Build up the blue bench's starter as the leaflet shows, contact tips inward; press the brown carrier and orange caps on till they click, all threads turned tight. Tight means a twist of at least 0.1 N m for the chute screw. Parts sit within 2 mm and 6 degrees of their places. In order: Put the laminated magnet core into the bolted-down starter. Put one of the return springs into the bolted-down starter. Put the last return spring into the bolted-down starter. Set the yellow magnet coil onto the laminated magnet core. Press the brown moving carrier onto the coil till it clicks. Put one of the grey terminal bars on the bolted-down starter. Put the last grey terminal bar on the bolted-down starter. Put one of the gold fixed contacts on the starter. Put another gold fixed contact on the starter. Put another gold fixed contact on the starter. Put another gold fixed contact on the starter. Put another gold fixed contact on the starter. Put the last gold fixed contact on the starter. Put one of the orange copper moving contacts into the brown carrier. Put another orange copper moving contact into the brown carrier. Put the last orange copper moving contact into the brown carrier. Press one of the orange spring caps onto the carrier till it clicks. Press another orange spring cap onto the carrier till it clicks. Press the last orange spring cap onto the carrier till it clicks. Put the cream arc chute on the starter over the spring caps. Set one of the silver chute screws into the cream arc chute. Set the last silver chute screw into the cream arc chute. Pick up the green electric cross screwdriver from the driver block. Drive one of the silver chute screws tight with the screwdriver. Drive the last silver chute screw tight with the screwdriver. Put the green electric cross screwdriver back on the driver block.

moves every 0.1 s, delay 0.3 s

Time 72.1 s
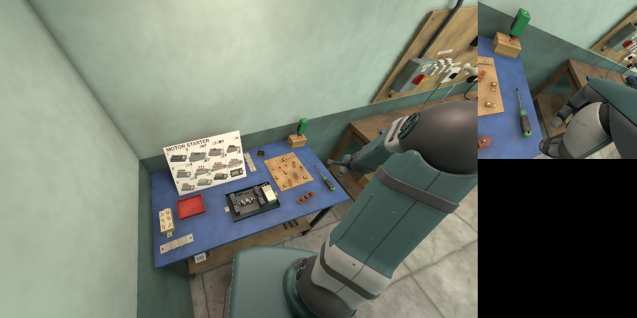C551 R613664365502600499554500584011t515529624i515565626m507544574e570541295

R488523538502494500500t500484500i500516500
R484528546502493499500t500486500
R482527545503493499500
R479526542503494500500
R477526542503494500500
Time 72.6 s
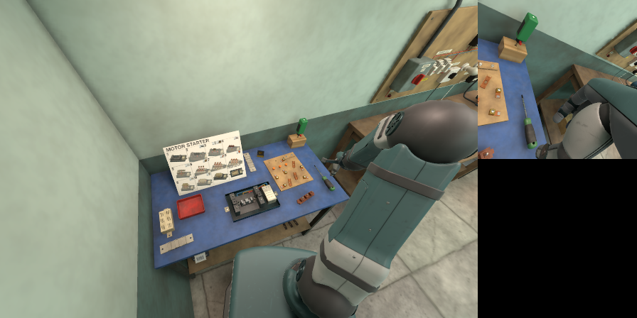C551 R610670375502600500549499587028t515517624i515577626m507544574e571545301

R475527543503493499500
R473526543504493499500
R472525541504494500500
R470525540503494500500
R469525539503493500500
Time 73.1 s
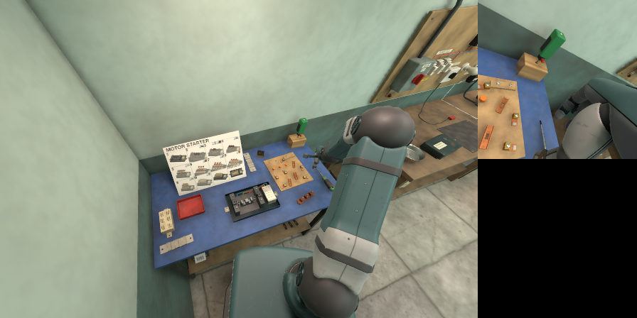C551 R598685398502600505537495593035t515513624i515581626m507544574e571560319

R468525538503494500500
R467524536503494500500
R465524535503494500500
R463524534503494501500
R462524534503494501500
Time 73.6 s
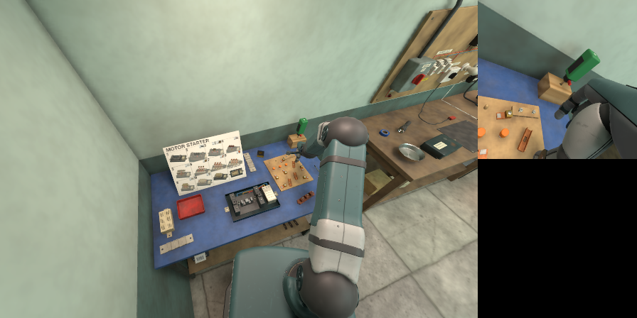C551 R583699420501600509526491596035t515513624i515581626m507544574e566577333

R462523532503494500500
R460523531503494500500
R459523530503494501500
R458523528503494501500
R458522527503494501500
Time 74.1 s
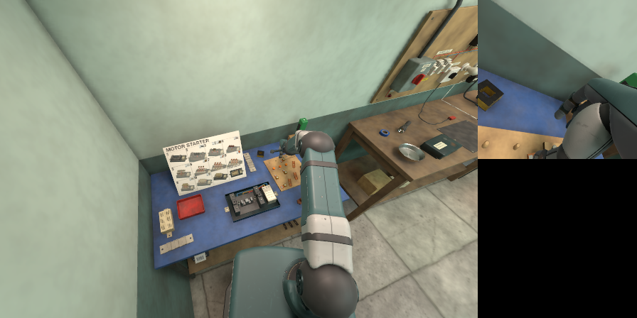C551 R563712438499599513515487598035t515513624i515581626m507544574e557597342

R460521525503495501500
R474513515503497501500
R490504505
hold
hold
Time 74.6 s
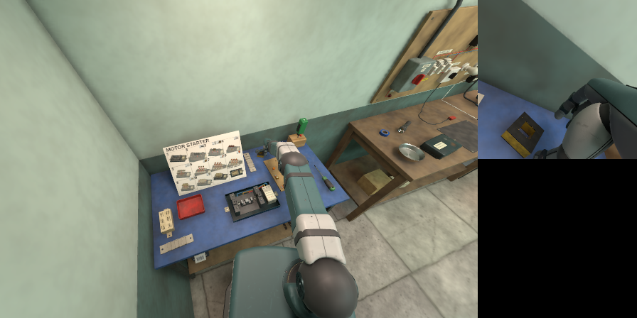C551 R542724452496599516505484599035t515513624i515581626m507544574e547622344

hold
R499500500
hold
R499500500
R500500500
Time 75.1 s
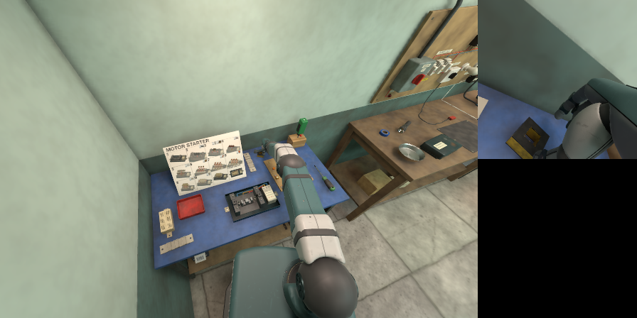C551 R541724453496598518505482598035t515513624i515581626m507544574e545625344

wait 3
R494509500500499500500
R489516500
R492516500500499500500
R497511500
R500509500
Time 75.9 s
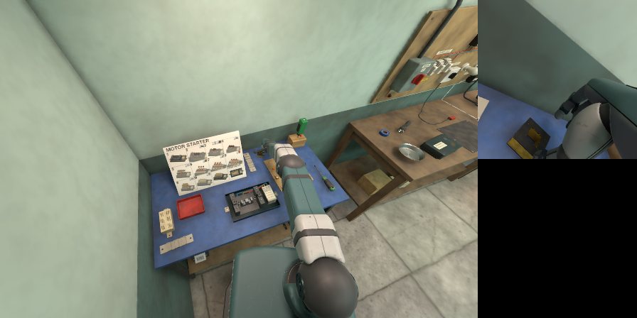C551 R540726453496598518505482598035t515513624i515581626m507544574e545627344

R500508500500500500500
R500505500
hold
hold
Rt500506500i500495500
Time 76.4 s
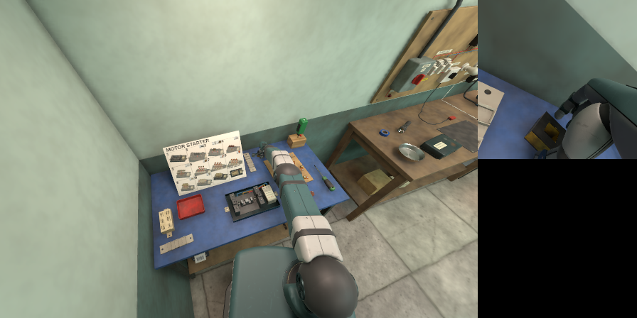C551 R538732453496598517504483598035t515513624i515581626m507544574e544637342

hold
Ri500495500
Rt500504500i500494500
Rt500504500i500494500
Rt500499500i500498500
Rt500503499i501495499m500500499
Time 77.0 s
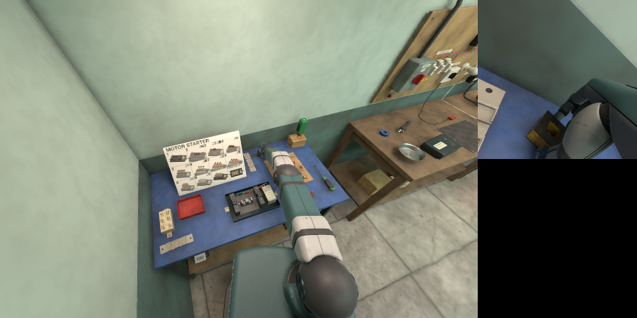C551 R538733453496598517504483598027t515518624i515576626m507544574e544637342

Rt500505499i501494499m500500497
Rt501507499i501493499
Rm500500497
Rm500500497
Rm500500497
Rm500500497
R500500500500501501500
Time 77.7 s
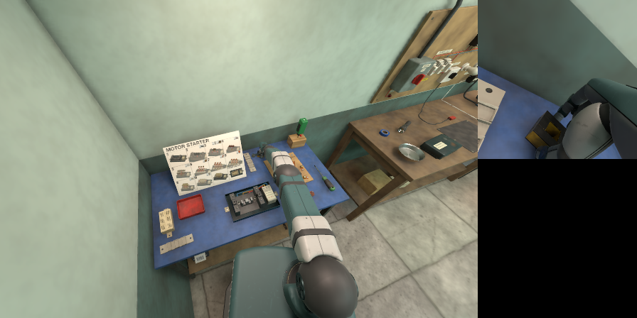C551 R538733453496598517504483598025t515518624i515573626m507544571e544637342

R501500500501505505500
R501500500501510510500
R501500500502512513500
R502501499503512513500
R502501498504512513500
R502501498504512513500
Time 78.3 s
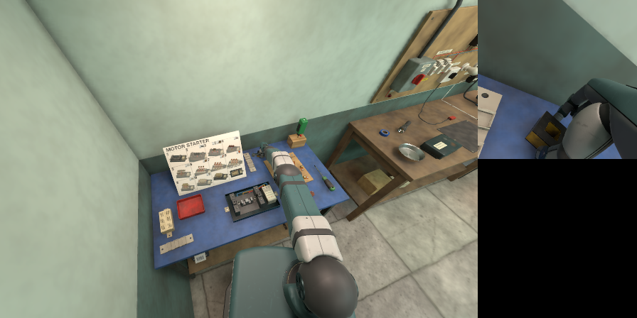C551 R538733453489598519513483598025t515518624i515573626m507544567e544637342

R502501499505511513500
R502501499506511513500
R503501498506510513500
R503501498507510513500
R502502498508509513500
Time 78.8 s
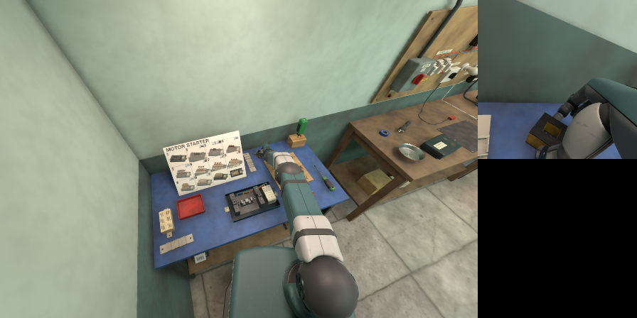C551 R538733452471591530538482591025t515518624i515573626m507544567e545634342

R501502498509508513500
R501502497510508513500
R501502498510507512500
R501502499506504508500
hold
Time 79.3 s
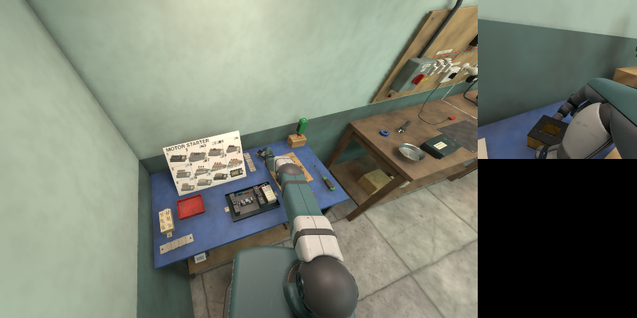C551 R538733452458578547557482580025t515518624i515573626m507544567e546636342

hold
hold
R500500500t500503500i500497500m500500499
Rt499500500i500499500m500501500
Rt500498500i500502500m500500501
Rt500496500i500504500m500500501
